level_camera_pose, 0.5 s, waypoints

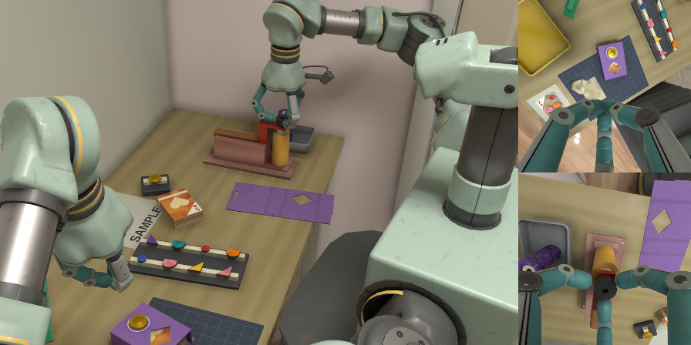R 63 624 1110, 0 100 0, -62 0 -78, 31, tips 0 -24 132, 20 11 132, -20 11 132. L -170 509 515, 7 97 25, 24 -26 93, 0, tips 0 7 146, 6 -5 147, -7 -4 147. Base. Camera 744, 1 56 83, 100 -2 0
R516656527500600500438500422031t500500500i500500500m500500500 L458627379507597525524474593000t500500500i500500500m500500500 B500500500

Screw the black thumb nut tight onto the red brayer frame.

R516656527500600499550500414033t500500501i501501500m499500500 Lt500496498i496503497m504502497
